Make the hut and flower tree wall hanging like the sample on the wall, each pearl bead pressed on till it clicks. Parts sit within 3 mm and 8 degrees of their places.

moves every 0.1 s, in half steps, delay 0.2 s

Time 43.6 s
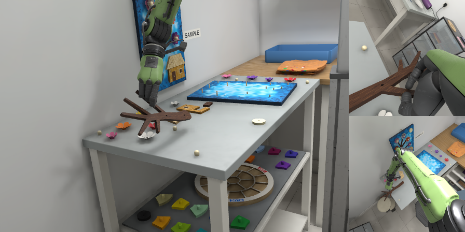C519 R478571470481598504493503400001t517535607i519557608m506545563r490543556e521461502

hold
hold
R513498507498504493500
R525498514497506487500
R536500519497510481500
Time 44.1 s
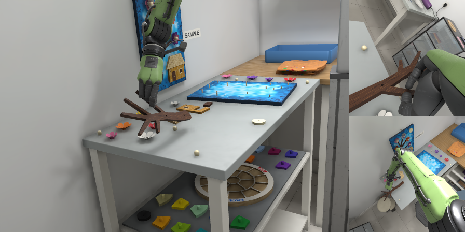C519 R478571470481598504493503400001t517535607i519557608m506545563r490543556e521461502

R548502524495512478500
R558504531492516475500
R565506537492518473500
R569510539491518477500
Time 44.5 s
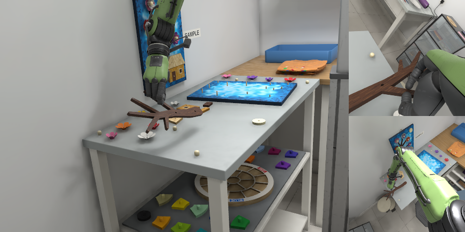C519 R484572473492600503487502401001t517535607i519557608m506545563r490543556e523460504

R571514540492518482500
R568522541493518488500
R562528540493518494500
R551534535496514501500
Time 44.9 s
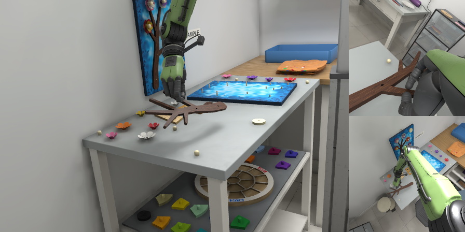C519 R500574482510599495473498404001t517535607i519557608m506545563r490543556e530463509

R542538531501512506500
R527540525504510509500
R512538519505506514500t501506497i501494497
R499538514502502515500t501507497i501493497
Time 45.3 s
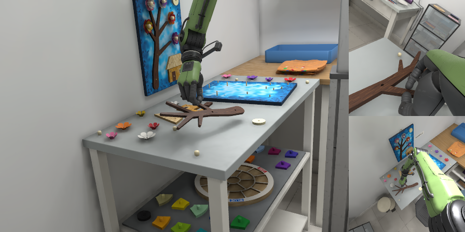C519 R511581490510599491462495407001t517535607i519557608m506545563r490543556e542470512

R493538511500502516500t501506497i501494497
R492536506500502516500t501504498i501495497
R493534504501502515500
R495530503499502514500
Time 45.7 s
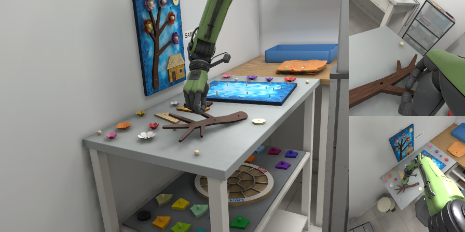C519 R512589493499600493460493409001t518535607i519557608m506545563r490543556e549479510

R496528501499502512500
R498526500500502510500
R500522500500502508500
R500514500501502506500
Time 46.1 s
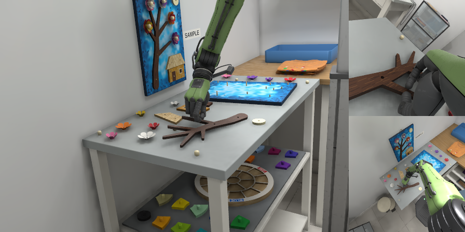C519 R510596494488599492459488409001t518535607i519557608m506545563r490543556e552488504

hold
hold
hold
Rt500502499i500497498
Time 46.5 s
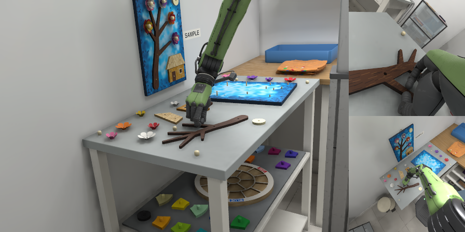C519 R510599494484598492459486410001t518535607i519557608m506545563r490543556e553493500

Rt499500500i500499500
Rt500498500i500502500
Rt500497500i500503500
Rt501495500i500505500
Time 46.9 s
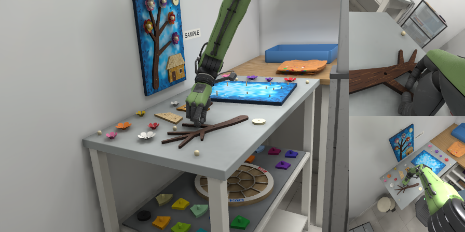C519 R510599494484598492459486410001t518535607i519557608m506545563r490543556e553493500

Rt500496500i499507500m500499505r500498504
Ri499505500m500499506r500499505
Rm500500506r500499506
R500492498500496500500m500500506r500499506
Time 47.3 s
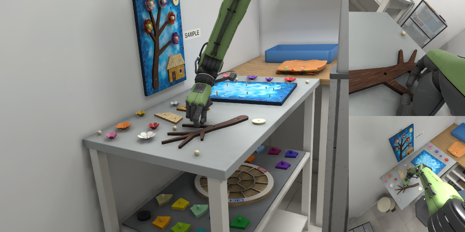C519 R510599494484598492459486410008t518530606i519563608m506544565r490542558e552493500

R500476498500488500500m500500505
R495468495501490494500m500500504r500499503
R485470484505500487500m500500502
R481480475509512482500t499495500i499505500r500500501
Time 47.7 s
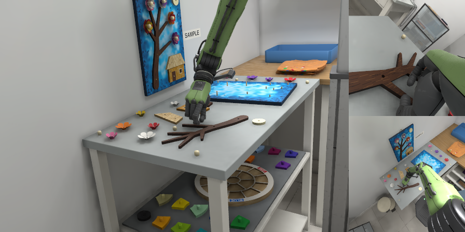C519 R510596493485599492463487408009t518530606i518565608m506544573r490540565e552490502

R484492471509522480500
R487498470509528482500
R486500472510532484500
R488500472510534486500
